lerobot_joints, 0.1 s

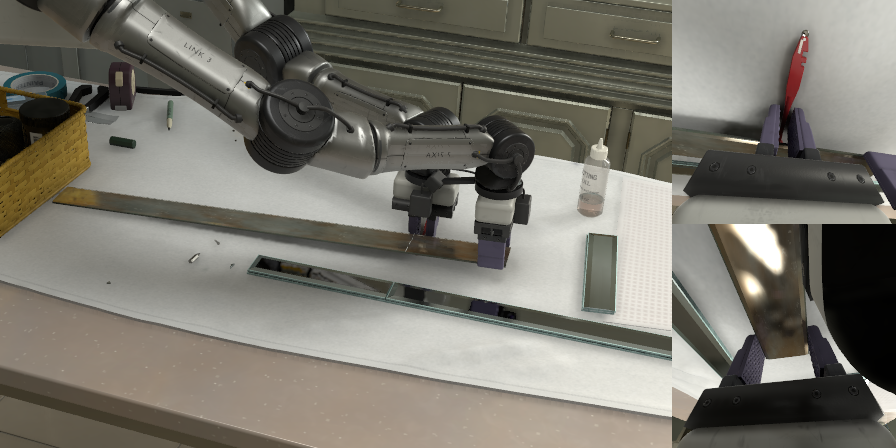R joints 56 11 -60 44 50 -79 -141, 658 -156 42, 3 -1 -100, 19 98 0, 55. L joints 40 -17 -35 46 11 -89 116, 550 -85 18, 0 0 -100, 98 -19 0, 14. Torso joints 384. Camera 517 -1604 950, -6 85 -52, 100 8 2
{"right_j1.pos": 56.4, "right_j2.pos": 10.9, "right_j3.pos": -60.2, "right_j4.pos": 43.9, "right_j5.pos": 50.4, "right_j6.pos": -78.9, "right_j7.pos": -141.2, "right_grip.pos": 59, "left_j1.pos": 40.5, "left_j2.pos": -17.4, "left_j3.pos": -35.1, "left_j4.pos": 46.1, "left_j5.pos": 10.8, "left_j6.pos": -88.6, "left_j7.pos": 115.9, "left_grip.pos": 15, "t1.pos": 384.0}

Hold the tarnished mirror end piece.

{"right_j1.pos": 56.5, "right_j2.pos": 10.9, "right_j3.pos": -60.2, "right_j4.pos": 43.7, "right_j5.pos": 50.5, "right_j6.pos": -79.1, "right_j7.pos": -141.4, "right_grip.pos": 48, "left_j1.pos": 40.5, "left_j2.pos": -17.4, "left_j3.pos": -35.1, "left_j4.pos": 46.0, "left_j5.pos": 10.8, "left_j6.pos": -88.5, "left_j7.pos": 115.9, "left_grip.pos": 20, "t1.pos": 384.1}
